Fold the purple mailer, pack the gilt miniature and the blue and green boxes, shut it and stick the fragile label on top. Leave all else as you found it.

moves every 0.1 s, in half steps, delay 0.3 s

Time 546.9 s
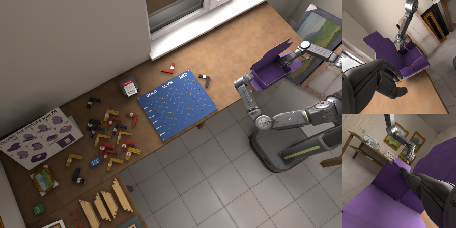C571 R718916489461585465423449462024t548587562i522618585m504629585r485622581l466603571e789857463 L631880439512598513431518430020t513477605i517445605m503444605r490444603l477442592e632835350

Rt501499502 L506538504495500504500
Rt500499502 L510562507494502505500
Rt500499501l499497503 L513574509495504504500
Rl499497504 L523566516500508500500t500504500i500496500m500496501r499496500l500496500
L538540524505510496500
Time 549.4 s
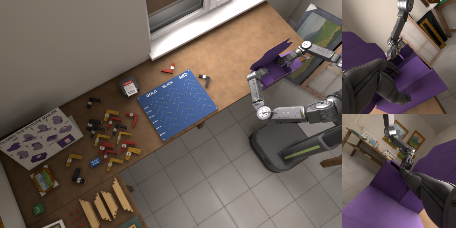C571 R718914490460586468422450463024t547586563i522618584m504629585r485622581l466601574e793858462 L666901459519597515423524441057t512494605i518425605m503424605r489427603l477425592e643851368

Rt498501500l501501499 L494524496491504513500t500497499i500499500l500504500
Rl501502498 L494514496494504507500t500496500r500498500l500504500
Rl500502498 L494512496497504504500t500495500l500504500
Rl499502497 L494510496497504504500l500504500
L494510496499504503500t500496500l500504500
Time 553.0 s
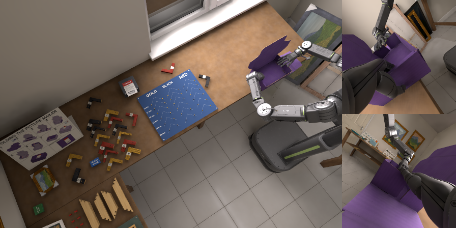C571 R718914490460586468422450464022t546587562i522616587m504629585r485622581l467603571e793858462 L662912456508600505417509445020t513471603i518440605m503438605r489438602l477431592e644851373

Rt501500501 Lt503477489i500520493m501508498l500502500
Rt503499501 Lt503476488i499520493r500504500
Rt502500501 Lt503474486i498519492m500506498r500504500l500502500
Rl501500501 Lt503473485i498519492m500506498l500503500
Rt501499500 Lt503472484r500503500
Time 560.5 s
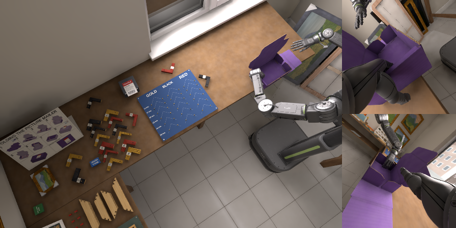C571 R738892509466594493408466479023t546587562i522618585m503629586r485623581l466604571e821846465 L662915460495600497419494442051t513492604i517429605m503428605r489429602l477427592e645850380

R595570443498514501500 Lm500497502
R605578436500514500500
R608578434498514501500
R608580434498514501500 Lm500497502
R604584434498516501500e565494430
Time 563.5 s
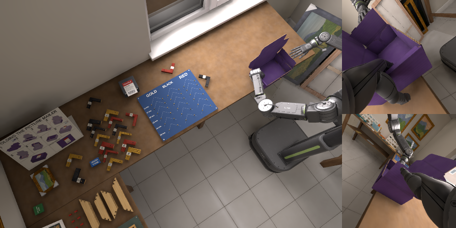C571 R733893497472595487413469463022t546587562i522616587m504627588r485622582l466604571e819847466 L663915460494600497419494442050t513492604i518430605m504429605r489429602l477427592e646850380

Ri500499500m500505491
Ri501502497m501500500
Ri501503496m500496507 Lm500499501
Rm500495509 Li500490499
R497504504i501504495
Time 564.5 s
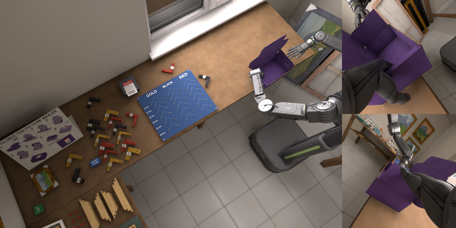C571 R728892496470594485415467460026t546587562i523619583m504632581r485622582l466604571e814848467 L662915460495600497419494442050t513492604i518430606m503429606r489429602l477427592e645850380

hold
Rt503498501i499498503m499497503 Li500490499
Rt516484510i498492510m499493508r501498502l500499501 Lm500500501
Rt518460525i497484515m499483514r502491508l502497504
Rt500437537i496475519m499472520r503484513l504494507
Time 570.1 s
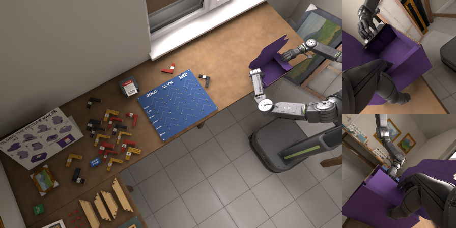C571 R711898491448582478424443469057t513503604i518575605m504571605r490575602l476576591e803857462 L663915460495600497419494442051t513492604i518429605m504429605r489429602l477427592e646850380

R501526493520492458500t500508500i500494500m500497500 Li500491500
R503538492519496460500t501519499i500489500m500493500r500495500l500496500 Li500492500
R505546496519498465500t502534493i500482499m500488499
R504544498515498471500t502531492i500483498m500488498r500492500l500493500
R503536501510496480500t503523494i500488498
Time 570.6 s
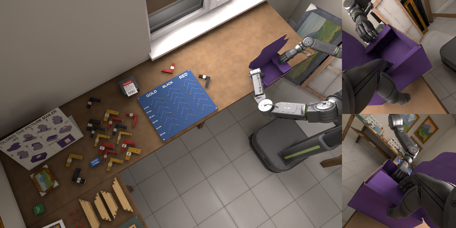C571 R710901489474596486415470457054t513506605i518572605m503573605r490574602l477575591e800851468 L663915460495600497419494442051t513492604i518429605m504429605r489429602l477427592e646850380

R500530500506496489500t504526491i499483495m501489498r500493500l500493500
R498522501504496494500t504526491i499484496m501490499r500490500l500490500
R497518499501496497500t504525490i500486496m500491499r500490500l500490500
R497518499499494498500t504526489i500487496m500494499r500492500l500492500 Lm500499501
R498520501t504527489m500493499
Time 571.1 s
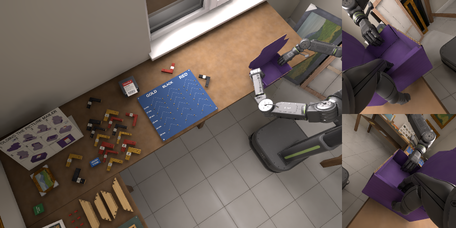C571 R713908490493600496412492454021t513524602i517556604m503559603r490565602l476566591e797849470 L663915460494600497419494442049t513492604i518430606m503430605r489429602l477427592e646850380

R501522502500494500500t504528487i500486495m500493498r500494498 Lm500499501
R502526504t504529486i500485495
R503528505498496501500t504530486m500492498
R505528506496496502500
R505530506t503531484i499483494m500491497 Li501493500
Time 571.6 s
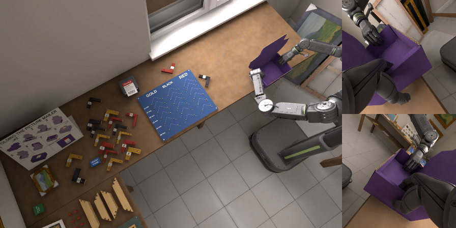C571 R713908491494600497413493451016t513526602i517554604m504555604r489556602l476555591e795849470 L663915460494600497419494442051t513492604i517429605m503429605r489429602l477427592e646850380

R506530508495498504500 Li502493500m501501501
R508530507494500505500t504532483i499481493 Li502494500
R508530507494502507500t504532483m500490497l501498500 Lm501502501
R508530507494502505500
R508530507495502504500 Li502495500
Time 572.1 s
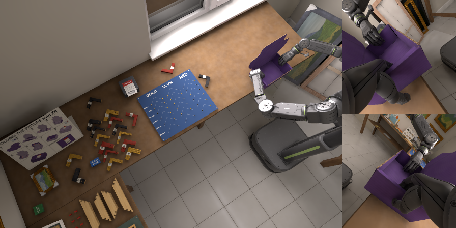C571 R713908491491600495415490448015t514528602i518555604m503556604r489556602l476555591e795849470 L662915460494600498419494442052t513492604i517428606m503428605r489429602l477427592e646850380

Lm501503501
Li502496500
hold
hold
Li502496500
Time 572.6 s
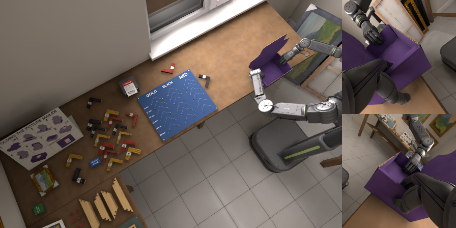C571 R714909491486599492416484448014t515530601i519556604m503557604r489557602l477556592e795850469 L662915460494600498419494442052t513492604i517428606m503428605r489429602l477427592e646850380

Lm501503500
Li502497500
hold
Lm501503501
hold
Li502498501
Lm500503501
R506524504496502500500
R507520506495502503500 Li502498500
R507516506494502505500
R507510506494502507500
R506506504494502507500
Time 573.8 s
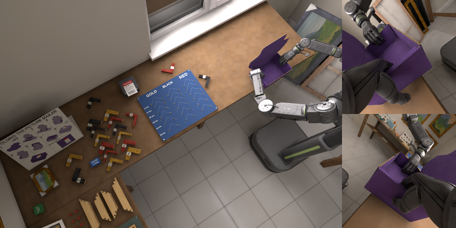C571 R714909491485599491416483448014t515530601i519556605m503557604r489558602l477556592e795850469 L663915460494600498419494442051t513492604i518429605m504429605r489429602l477427592e646850380

R506502504494502507500 Li501498501
R506502504496502506500
Ri498478491m501488495 Li501498501
R504502503 Lm499501501
hold
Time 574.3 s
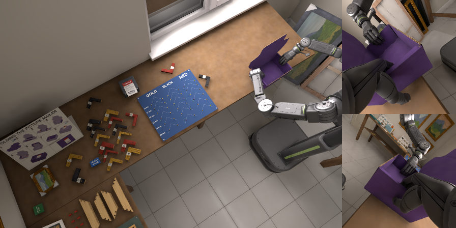C571 R714908491481597488417477448013t515531601i519557605m503558605r489558603l477557592e796851469 L663915460495600497419494442050t513492604i518429605m504430605r489429602l477427592e646850380

hold
R503502501501504497500t501517492i499487496m500493497r501496499l500498500
R501502502502504495500t500502500i500499500m500499500r500499500l500499500
R500502500506502493500t500499500i500501500m500501500r500501500l500501500 Lm499500501
R497504499506502493500t500499500i500501500m500501500r500501500l500501500 Lm498500501
R497504499507502490500t500498500i500501500m500502500r500502500l500502500 Li501498501
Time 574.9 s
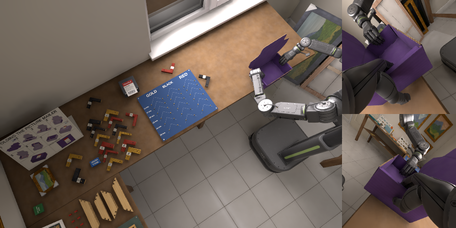C571 R714908491481597487417477449014t515531601i518557605m504558605r489558603l477557592e796851468 L663915460495600497419494442050t513492604i518429605m504430605r489429602l477427592e646850380

R495506498507502490500t500498500i500502500m500502500r500502500l500503500
R495512498507500488500t500488502i500507500m500507500r500506499l500509499e493490508 Lm499499501
R494518496508500485500t499488502i499507499m499507499r500506499l500507499
R494526496508500485500t499489502i499506499m499506499
R494526496508500485500t499500501i499501500m499501500r500501500l500496500 Lm500498501
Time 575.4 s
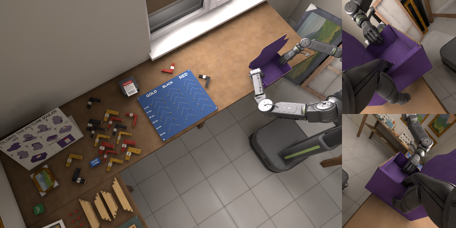C571 R714909491486599492415484449020t514528602i519561605m504562605r489562603l477560592e796850469 L663915460495600497419494442049t513492604i518430605m503431605r489429602l477427592e646850380

R496522497t499504501i500500501m500501501l500494500
R497512499504500494500l500494500
R500508500t500503500l500499500 Li500498500m500497500
R503504501t500504500l500501500 Lm500497501
R504504503 Li500498500
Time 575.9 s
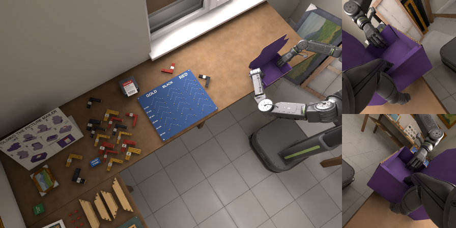C571 R713913491496600497415495448037t513519604i518568605m503569605r489568602l477563592e793849470 L663915460495600497419494442050t513492604i518429606m503431605r489429602l477427592e646850380

Rt500503500
R504502503497500504500t500503500
R504500503494500507500 Lm500497501
R504500505493500510500t500502500
R504498505493500512500t500503500
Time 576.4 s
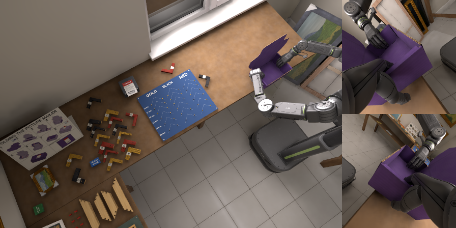C571 R713914491497600498415496448032t513524604i518568606m503570606r489568602l477564591e793849470 L663915460495600497419494442050t513492604i518429605m503430605r489429602l477427592e646850380

R504498505493502512500 Li500499501m500496501
R504498503494502511500t499503500
R504498503495502509500t499503500
Rt500503500
Rt500500499m500499500l500499500
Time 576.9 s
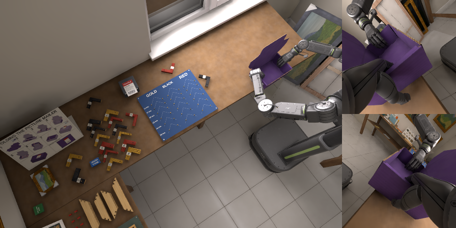C571 R714913491490599494415488448028t513528604i518568606m503570606r489568602l477565591e794851469 L663915460495600497419494442050t513492604i518429605m503430605r489429602l477427592e646850380

Rt502516494i500490499m500494499r500497500 Li500500501
R500500500500500500500t504531483i499481496m500490497r501495499
Rt506538474i499476493m500487496r501493499l500498500 Lm500496502
Rt506536475i499477494r501493499l500497500
Rt506536476i500477494r500493499l500495500
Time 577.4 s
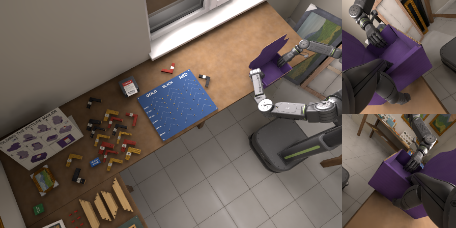C571 R714913492487599492415484449024t513531604i518567606m503568605r489568602l477566591e795851468 L663915460495600497419494442050t513492604i518429605m503430605r489429602l477427592e646850380

Rm501490498r500493499 Li499499501
Ri500481494m501492498r500494499l500498500 Lm500494502
Ri499482495m500494499r500494499l501500500 Lm501494501
hold
Ri499484495 Lm501494501
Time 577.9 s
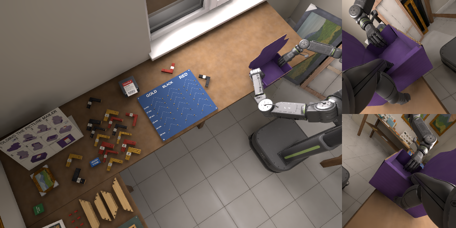C571 R715913492486599492415484449013t513535603i518561605m503562604r489563602l477563591e795851468 L663915460495600497419494442049t513492604i518430606m503431605r489429602l477427592e646850380

R495498498499500498500t503519490i500492498m500497499r500498500
R494498496502500495500t500499500i501500500m501500500r501500500 Lm500494501
R491498495503500492500i500501500m500501500r500501500l499501500 Li499498500
R490500493505500491500t500499500i500502500m500502500r500502500l499502500
R493500494507500490500t500500499i500503500m500503500r500503500l500503500
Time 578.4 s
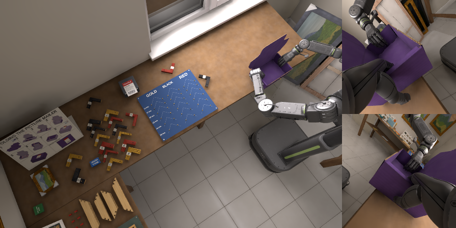C571 R715913492487599492415485449013t513535603i518560605m503561604r489562602l477563591e795851469 L663915460495600497419494442050t513492604i518430606m504430605r489429602l477427592e646850380

R493498494507500490500m500503500r500503500l500503500
R494494496505500491500i500501500m500501500r500501500l500501500
R494492496505500491500i500498500m500498500r500498500l500498500 Li500499500
Ri500496500m500496500r500497500l500497500
Rt501505498i500495500m500496500r500496500
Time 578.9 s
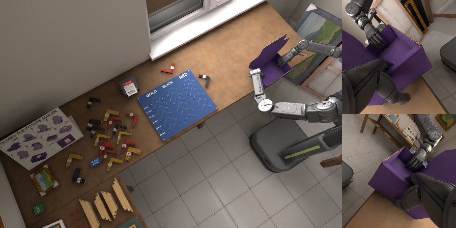C571 R714913491493600496415492448022t512529604i518563605m503565604r489565602l477566591e794850469 L663915460495600497419494442050t513492604i518429605m503429605r489429602l477427592e646850380

R497498499t501506498m500496500r500497500
Rt501507498m500497500
Rt500497501i500498501m500497501r500496500l500494500
Ri500497501m500497501
Rt500497501i500496501m500497501r500496500l500495500 Lm500494502
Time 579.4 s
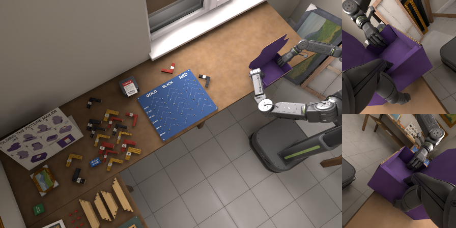C571 R714912491497600498414496448018t512528604i518558605m503559604r489560602l477563591e794849470 L663915460495600497419494442050t513492604i518429605m504429605r489429602l477427592e646850380

Ri500494500m500496500r500496500l500495500
Rt500499500i500494500m500495500r500496500l500495500 Li499500501
Rm500495500r500496500l500496500
Rt500502500i499497499m500499500r500495500l500495500
Rt502519494i499489496m500496498r500493500l500495500
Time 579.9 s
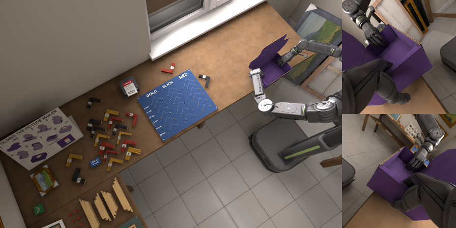C571 R713912491497600498415496448017t512524605i518553606m503554605r489555602l477556591e794849470 L663915460495600497419494442051t513492604i518429605m504429605r489429602l477427592e646850380

Rt504534484i499481492m500492496r500496499
Rt507542473i499475487m500488494r501493497
Rt506541475r501492497l501497499
Ri498480490r501496499 Li500500501
Ri499479489m501493497
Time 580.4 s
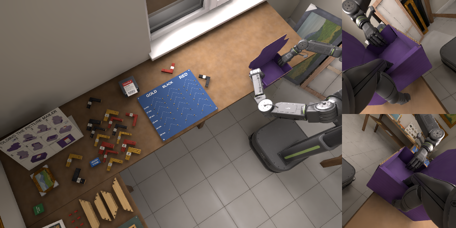C571 R713912491497600498415496448010t513528604i519549605m503551604r489551602l477550592e794849470 L663915460495600497419494442051t513492604i518429605m503429605r489429602l477427592e646850380

R497498499t507537476r500496499l500499500
R498498501497502504500
R498498501493502510500
R501498502492502515500m501492496r501495498l501498500
R502496504489500518500 Lm500493501
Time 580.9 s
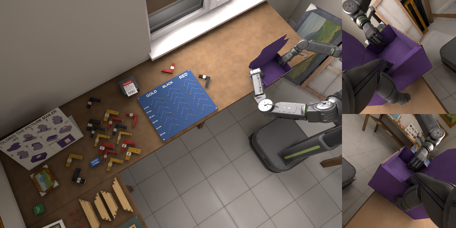C571 R714912491497600498415496448003t512531603i517546604m503548603r489548602l477549591e794849470 L663915460495600497419494442050t513492604i518430606m504430605r489429602l477427592e646850380

R502496504491500518500
Rr501494498l501496499 Li499500500
hold
hold
hold
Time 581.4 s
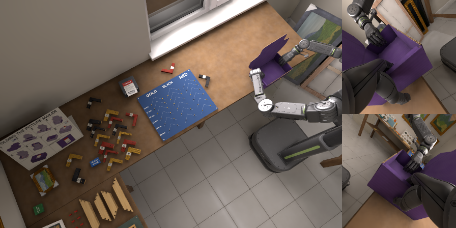C571 R714912491487599492416484449003t512531603i517547605m504548604r490549602l477550592e795851469 L663915460495600497419494442050t513492604i518429606m504429605r489429602l477427592e645850380

R498496501498502501500
hold
Rt507536477i499479489r500493497
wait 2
R500502500502502499500t505531483i499484493m500493497
R500506500503502496500t504526487i499487494m500495497r501494497 L499524494t500502500i500498500m500491501r500497500l500498500
R500510500504502494500t504523490m500496498 L499516494i500497500
R498514501504502494500t503520491i502488495r501495498 L499508494t500496500i500503500m500499501r500503500l500504500
R500518500504502494500t503519492i499491496m500497498r501496498 L499500494t500494501i500506501m500504501r500505500
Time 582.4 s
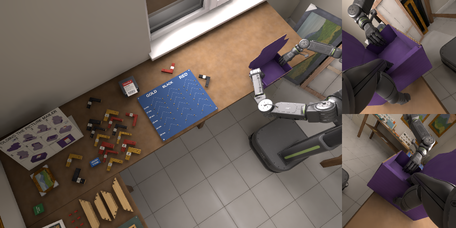C571 R714912491486599491416483449003t512531603i517547605m504548604r489548602l477550592e795851469 L663915460495600497419494442050t513492604i518429605m503429605r489429602l477427592e646850379

R502522499504502494500t502518493i498492497l500497499 L500494496t500494500i500506500r500505500l500504500
R502526499505500491500t501516494i498493497m500498499 L497492495498500501500t500495500i500505500m500505500r500505500l500504500
R502530499505500491500t501515495r500497498 L498492496501500497500t500496500i500505500m500505500r500505500l500505500
R502530499503500492500 L498494496503500496500t500496500i500505500m500506500r500505500
R504526498503502492500t501514495r500498499 L499494498503500496500t500496500i500505500m500505500r500505500l500504500
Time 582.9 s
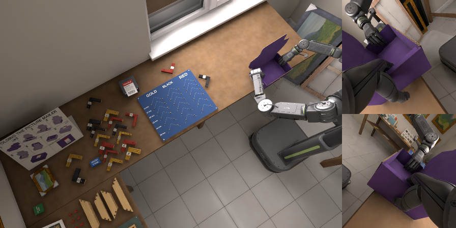C571 R714912491490599494415488449004t513531603i518547605m504548603r490549602l477550592e795851469 L663915459493600496419492442044t513488605i517432606m503430606r489432602l477430592e645850379

Rr500499500 L500496496503500496500t500496500i500505500m500506500r500505500l500504500
Ri500493498 L500496496502500495500t500496500i500505500m500506500r500505500l500505500
Rr500498499 L498498496504500494500t500496500i500505500m500506500r500504500l500505500
Lt500496500i500505500m500506500r500504500l500505500
L499498498505500496500t500496500i500505500m500506500r500504500l500505500
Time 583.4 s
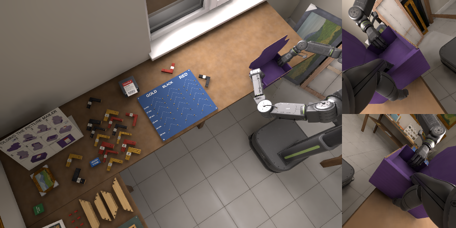C571 R714915492495600497415494448004t513531603i517547605m504548603r490549601l477549592e793851469 L662914459495600497419494442031t513482604i517440605m503439606r489439602l477437592e644850378

L499498498505500496500t500496500i500505500m500506500r500504500l500505500
L498496496t500496500i500505500m500506500r500504500l500505500
Rt501513495i500493497 L500496496502500495500t500496500i500505500m500502500r500504500l500505500
L500498496502500495500t500495500i500501500m500501499r500504500l500505500
L500498496502500495500t500495500r500505500l500504500
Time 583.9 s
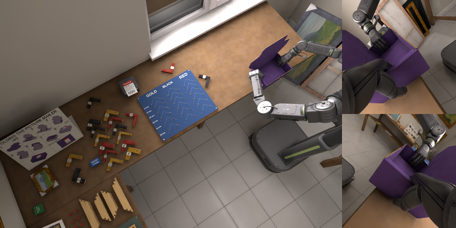C571 R714916492495600497415494448005t513531603i518547605m504548603r490549601l477549592e793851469 L662913458499600500418499442016t513477605i517448605m503448606r489446602l477445592e644850376

L498500496503500496500t500495500r500499500l501500500
Lt500495500
Lt500495500l501500499
Lt500494498i500505499m501503499r500503499l500503499
Rt500513496i499494498 Lt501488495i500510497m501506498l500503499
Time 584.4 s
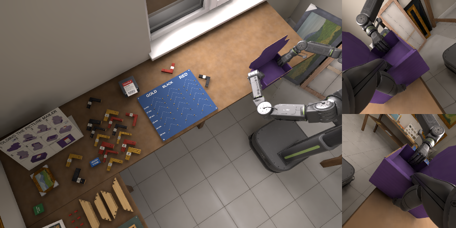C571 R714916492495600497415494448005t513531603i518547605m504548603r490549601l477549592e793851469 L662913458502600501418502442008t513470605i517449606m503449606r489449603l476449592e644850375

Lt502482492i500513495m501508497r501504499
R499510498 L489500501t502483492m500507497r501504499
R487506500500500500500 L470500503t502482492m500507497
R470502501 L451500503
R453502502500502500500i500492498m500496499 L435500504500502500500
R439504502499504498500 L428500503
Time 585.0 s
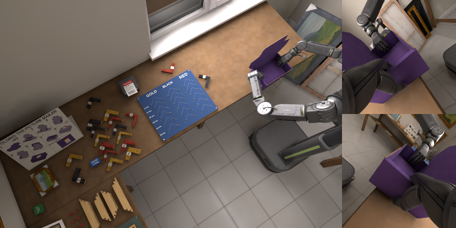C571 R713916492495600497415494448005t513530604i518547605m504548603r490549601l477549592e793851469 L662913458503600502418503442004t513467604i519451605m504450605r490449602l476448592e644850375

R434504500e423488496 L428498501499502503500
R431504499500504500500i499490497m500494498l501497499 L428498503499502503500
R431504499500506500500 L427498503
R443504500 L440498504500502500500
R464504499t501514495i499492497l500498499 L461498501
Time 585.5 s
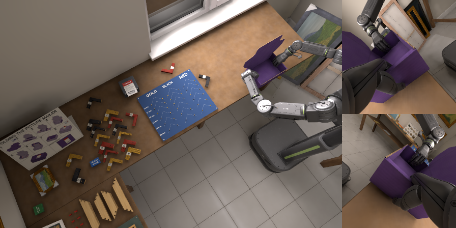C571 R703915492495600497414494449005t513531604i519548606m504549604r490549601l477549592e782850469 L650913459503600502417503444004t513467604i519450605m504449606r490448602l476448592e644849379

hold
hold
hold
hold
R502498499500500500500
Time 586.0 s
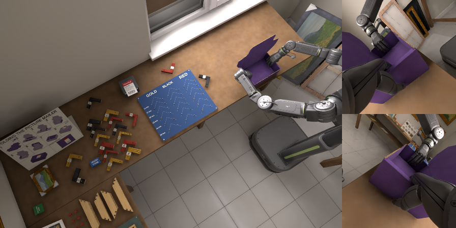C571 R692915492495600497413494451004t513530604i518547606m503548604r490549601l477549591e770848467 L640913460503600502416503445004t513467604i519451605m504450605r490449602l476448592e645846385

hold
hold
hold
hold
R504498498
Lt503482493i498512496l501502500
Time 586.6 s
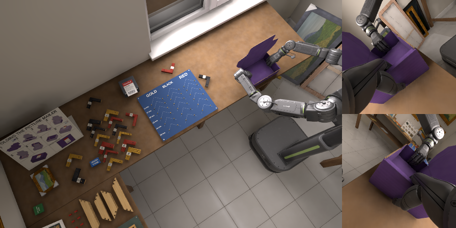C571 R692915492495600497413494450005t512530604i518547606m503548604r490549601l477549591e770848467 L639913460503600502416503445004t513467604i519451605m504450605r490449602l476449592e645846385

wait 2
Rt501511497i499494498m500496498r500499500l500499500 Lt502486495i499509497m500505498
Rt500504499i500498499m500499499 Lt501495498i500503499m500502499r500501500l500501500
Rt500499500i500501500m500501500r500501500l500501500 Lt500501500i501499500m500499500r500499500l500499500
Rt500499500i500501500m500501500l500501500 Lt500501500i501499500m500499500r500498500l500498500
Rt500498500i500502500m500502500r500502500l500502500 Lt500501500i500498500m500498500r500498500l500497500
Rt500498500i500502500m500502500r500503500l500502500 Lt500502500i500498500m500498500r500497500l500497500
Rt500494500i500507499m500506500r500506500l500506500 Lt500507500i500495500m500494500r500495500l500495500
Rt500489500i500512499m500511500r500511501l500509500 Lt500512500i500490500m500490500r500490500l500492500
R501498497i500511500m500510501r500510501l500510500 Lt500512500m500491500l500491500
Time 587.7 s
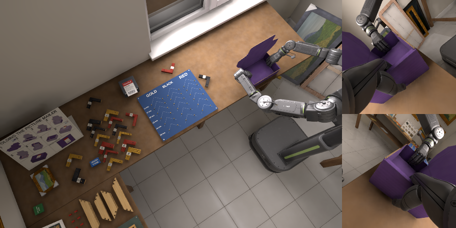C571 R692915492495600497413494451009t512528604i518550606m503550604r489551601l477551592e770848467 L639913460503600502417503445009t513470605i518448606m503448606r490447603l477446592e645846384

Rt500493500r500506500l500508500 Lm500495500
Rr500502500
hold
hold
hold
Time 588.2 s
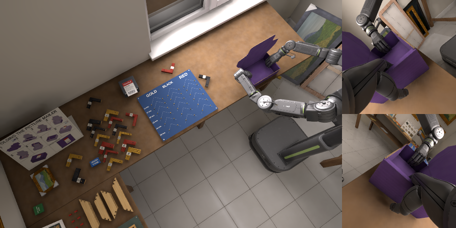C571 R692915492495600497413494451032t512517604i518562606m503562605r489563602l477563592e770848467 L639913460503600502417503445032t513483605i518438606m503437606r490437603l477436592e645846384

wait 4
R504496498 L504492498
R505482497500502500500 L504466498500496500500
R505466497500504500500 L504434498502494499500
R505452497500506500500 L504412498502490499500
R505444497500506500500 L504402494503488496500
R503438496500506500500 L503400483504478494500
R503436496500506500500 L503402472507470492500
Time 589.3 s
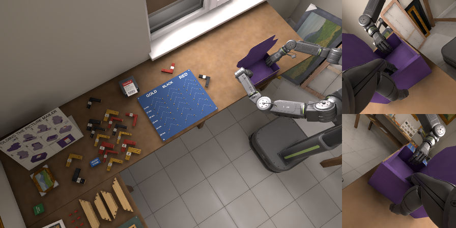C571 R692912492495600497413494452034t512516604i518562606m503562605r489563602l477564592e772847468 L639907460503600502418503443033t513483605i518438606m503437606r490436603l477435592e643845382

R504436498500506500500 L502412462511462490500
R505438496498508501500 L501422455512458488500t500502500i500498500m500499500r500499500l500499500e471474401
R510436493497510504500 L500436453510456489500t500507500i500493500m500493500r500494500l500493500
R516432488496514506500 L500448453509454491500t500513500i500488500m500488500r500488500l501491500
R524432485495518509500e560486516 L502462457508454494500t500516500i500484500m500484500r500484500l500486497
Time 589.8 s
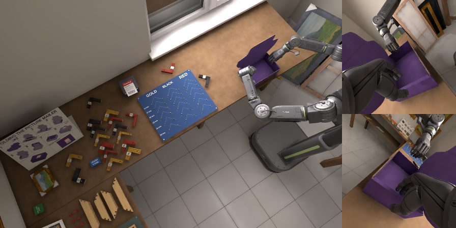C571 R693900492495600498410495456034t512516604i518562606m503562605r489563602l477564592e779845472 L640888456505600507430509429034t513484605i518438606m503437606r490436603l477435592e636841368

R530434479494522511500 L502472462506454495500t500514499i500486499m500487499r500487499l500489496
R538438473494524511500 L501484464505454496500t500509500
R544442466495524513500t500498500i499502499m500502500r500502500l500502500 L500490467504452498500
R550450461496522511500t500492500i499508499m500508500r500508500l500508500 L501494469504452498500m500499500r500499500
R557458456495520509500t500487500i500513500m500513500r500513500l500512500 L501494469504452498500
